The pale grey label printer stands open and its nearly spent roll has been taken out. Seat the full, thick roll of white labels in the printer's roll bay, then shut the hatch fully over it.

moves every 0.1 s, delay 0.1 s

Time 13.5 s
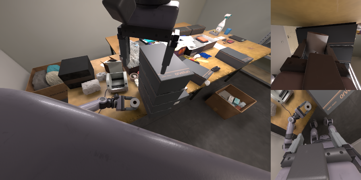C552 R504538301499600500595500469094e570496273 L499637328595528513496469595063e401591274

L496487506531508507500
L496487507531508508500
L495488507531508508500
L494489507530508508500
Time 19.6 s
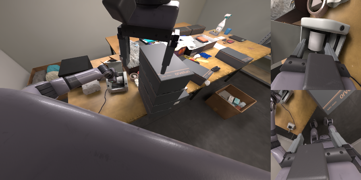C552 R504538301499600500595500469094e570496273 L460631384518583554514552416068e405572302

L503451481501498504460
L502448488503497506460
L500447494504495508465
L499446498505494509500
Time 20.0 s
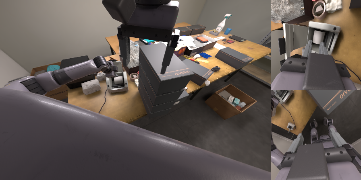C552 R504538301499600500595500469094e570496273 L461610377511582557513555418028e398564302

L499447502505494510500
L497450513505494510500
L496457525505494508500
L494474538505496505500
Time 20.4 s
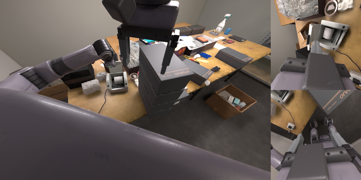C552 R504538301499600500595500469094e570496273 L460588380494578563512563423000e402559308

L493491546504498503500
L494510540
L496520527
L498522513501501500500
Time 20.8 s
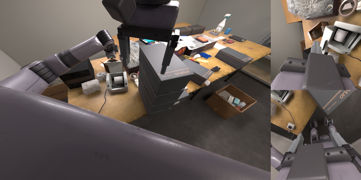C552 R504538301499600500595500469094e570496273 L458586396489575565512566426000e410556313

L499517504
hold
L501503500
hold
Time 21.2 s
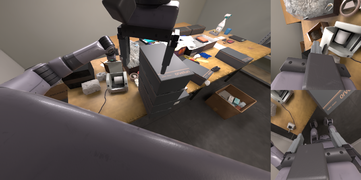C552 R504538301499600500595500469094e571496273 L457592398490574566511567427000e411558312

hold
L501501494
L502502488
L502505481
L503508475
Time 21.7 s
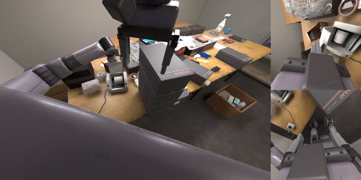C552 R504538301499600500595500469094e570496273 L458592396490574566511567427000e410559312

L504514467
L505520462e486507489
L505527461
L505532463
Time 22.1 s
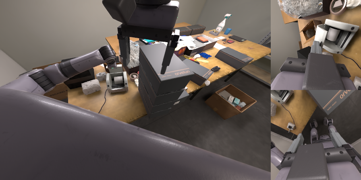C552 R504538301499600500595500469094e570496273 L460598383490574566511567427000e405562308

L505538468
L505541473
L504545479
L503547485499500499500
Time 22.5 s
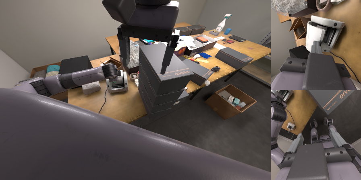C552 R504538301499600500595500469094e571496273 L462613370490574567511567427000e402568303

L501546491
L501541496
L501532500
L500524502
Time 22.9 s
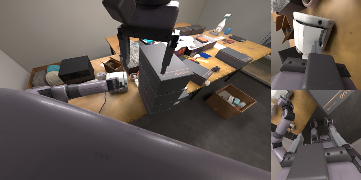C552 R504538301499600500595500469094e571496273 L462632365490574566512567427000e405575299

L499516503
L499514503
L499513504
L499515505
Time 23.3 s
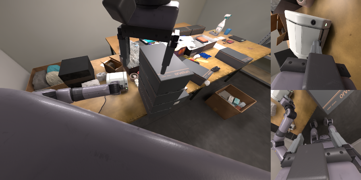C552 R504538301499600500595501469094e570496274 L462638367490574567512568427000e407578298

L499515505
hold
hold
L499510503e502499503
L499504501499500500540
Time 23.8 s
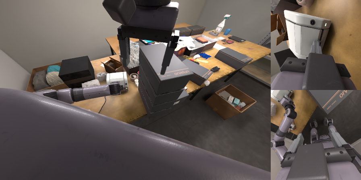C552 R504538301499600500595501469094e570496274 L462638367490574567511568427000e407578299

L500493497499500500540
L500480493499500500540
L501464489499500500540
L501455490500500500540
